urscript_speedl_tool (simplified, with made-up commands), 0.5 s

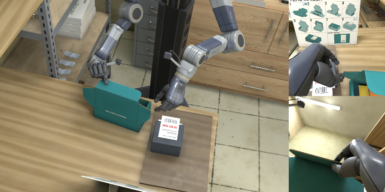R -88 1131 1087, 26 12 -96, -6 -99 -13, 0, tips 16 42 124, 16 55 126, 6 45 63, -10 43 56, -22 42 51. L 117 1114 968, -56 82 6, -1 -8 100, 14, tips 15 -26 125, 15 -67 125, 6 -43 75, -10 -40 66, -22 -39 60. Base. Camera 2174, 5 74 67, 100 -6 0

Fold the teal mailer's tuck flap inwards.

right: speedl(in_tool([-0.002, 0.046, 0.002, 0.56, 0.00, 0.43]), a=5)
right: rq_move(255)
right: set_thumb([0.000, 0.000, 0.000])
right: set_index([0.000, 0.000, 0.000])
right: set_middle([0.000, 0.000, 0.000])
right: set_ring([0.000, 0.000, 0.000])
right: set_little([0.000, 0.000, 0.000])
left: speedl(in_tool([0.000, 0.000, 0.000, 0.00, 0.00, 0.00]), a=5)
left: rq_move(217)
left: set_thumb([0.000, 0.000, 0.000])
left: set_index([0.000, 0.000, 0.000])
left: set_middle([0.000, 0.000, 0.000])
left: set_ring([0.000, 0.000, 0.000])
left: set_little([0.000, 0.000, 0.000])
set_base([0.000, 0.000, 0.000])
